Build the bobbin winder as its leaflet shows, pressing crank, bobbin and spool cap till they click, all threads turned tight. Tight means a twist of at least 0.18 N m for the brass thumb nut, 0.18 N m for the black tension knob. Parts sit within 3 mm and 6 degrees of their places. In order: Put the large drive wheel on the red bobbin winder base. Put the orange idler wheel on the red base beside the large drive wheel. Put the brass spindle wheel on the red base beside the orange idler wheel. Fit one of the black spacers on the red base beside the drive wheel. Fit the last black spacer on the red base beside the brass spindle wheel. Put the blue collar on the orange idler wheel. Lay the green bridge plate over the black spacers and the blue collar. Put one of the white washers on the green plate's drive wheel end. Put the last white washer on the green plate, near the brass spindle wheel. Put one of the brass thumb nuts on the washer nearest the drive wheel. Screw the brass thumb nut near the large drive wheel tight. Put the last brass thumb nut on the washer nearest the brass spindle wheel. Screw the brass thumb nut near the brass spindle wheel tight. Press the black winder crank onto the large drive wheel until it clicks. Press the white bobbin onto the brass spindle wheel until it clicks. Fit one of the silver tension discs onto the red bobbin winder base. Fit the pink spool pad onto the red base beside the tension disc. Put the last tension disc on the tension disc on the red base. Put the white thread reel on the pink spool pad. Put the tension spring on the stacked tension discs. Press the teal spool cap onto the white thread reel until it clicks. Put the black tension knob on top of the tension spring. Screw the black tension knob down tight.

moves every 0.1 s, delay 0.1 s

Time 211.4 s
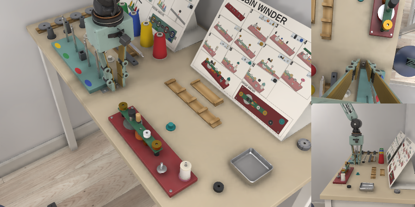C545 R469686465500600500417500445025e411503433

R500500500500500500475
hold
hold
hold
hold
hold
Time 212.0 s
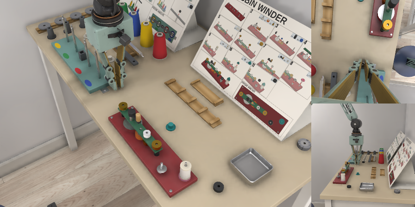C545 R469686465500600500417500445011e411503433

R500490500
R500473500
R501459495
R506455486
R511462473
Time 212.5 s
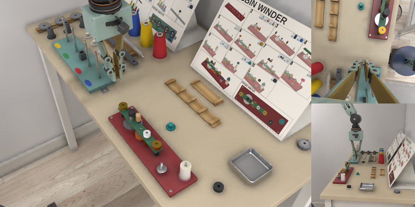C545 R469673463501600500417501445010e405498429

R516475461
R521486453
R522492450
R522494449
R521494449
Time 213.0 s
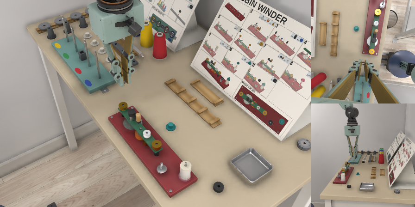C545 R477663443500600502417501445010e403491414

R521494449
R521494450
R522494450
R522494450
R521494449
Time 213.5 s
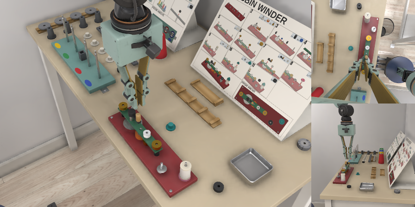C545 R490659414500600502417501445010e407491399

R521494449
R521494449
R522496450
R520505453
R517521459
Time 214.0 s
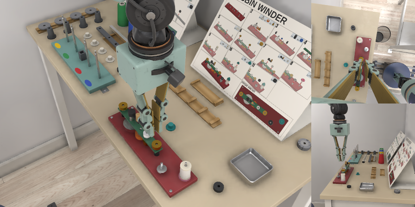C545 R501656387500600502417501445010e411493385

R513533472
R507536486
R502528497
R500514500
hold
